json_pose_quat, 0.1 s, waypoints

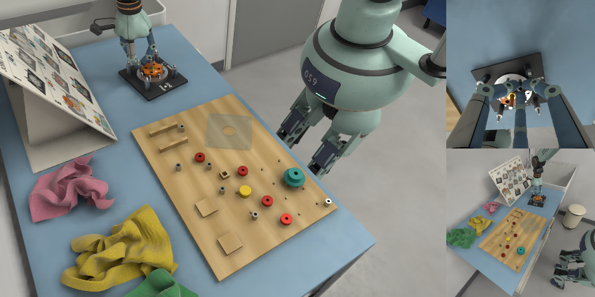R 510 -272 58, 1 0 -100, -57 -82 0, 8, tips 0 -12 146, 10 5 146, -11 6 146. Base. Camera 739 479 606, -38 -52 -77, -85 53 6
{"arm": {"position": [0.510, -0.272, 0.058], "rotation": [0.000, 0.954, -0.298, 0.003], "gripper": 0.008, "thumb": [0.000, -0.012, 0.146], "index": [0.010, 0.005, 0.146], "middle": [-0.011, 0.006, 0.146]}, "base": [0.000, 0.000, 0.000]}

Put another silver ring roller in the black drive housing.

{"arm": {"position": [0.510, -0.271, 0.056], "rotation": [0.000, 0.953, -0.303, 0.001], "gripper": 0.000, "thumb": [0.000, -0.009, 0.144], "index": [0.007, 0.004, 0.144], "middle": [-0.007, 0.004, 0.143]}}
